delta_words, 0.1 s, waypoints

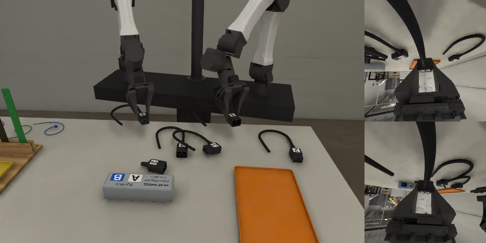R -140 463 851, 23 71 -67, 94 0 33, 32. L 166 457 839, 20 71 -67, 95 1 30, 34. Camera 539, 0 49 87, 100 1 0

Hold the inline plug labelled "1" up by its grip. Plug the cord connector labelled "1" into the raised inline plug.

R left 1 up 15 ccw 2 close 10 L left 4 up 12 cw 4 close 9
